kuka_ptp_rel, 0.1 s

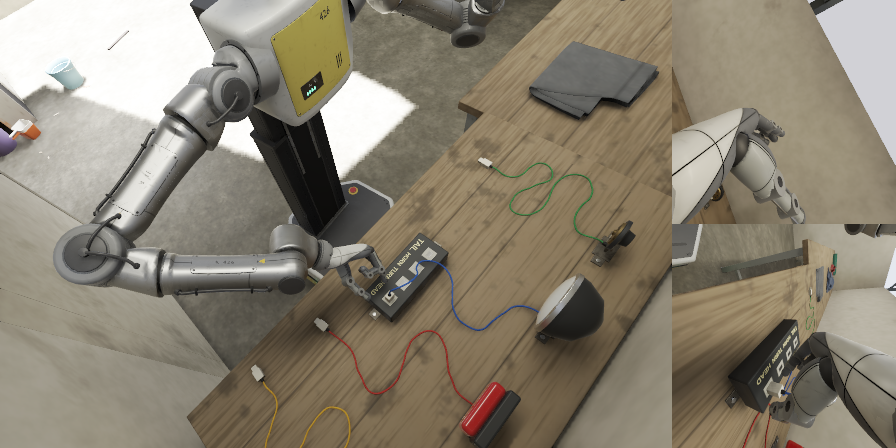R joints 18 87 -43 125 -128 20 136, 483 -311 936, 72 -17 -68, 9 99 -14, 27, tips 14 21 134, 16 81 136, 7 48 74, -11 44 68. L joints 26 41 18 135 -140 66 -60, 578 232 1348, 63 -76 16, -78 -62 12, 104, tips 9 10 133, 25 -112 135, 6 -113 135, -11 -113 131. Torso joints 784. Camera 697 -497 1728, -43 29 -86, 77 62 -17

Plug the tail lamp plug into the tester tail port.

R: PTP_REL {A1 3.11, A2 0.38, A3 -1.63, A4 -1.19, A5 6.36, A6 4.81, A7 -2.65}
R: GRIP(31.3)
L: PTP_REL {A1 0.01, A2 0.01, A3 0.03, A4 0.08, A5 0.00, A6 0.06, A7 0.04}
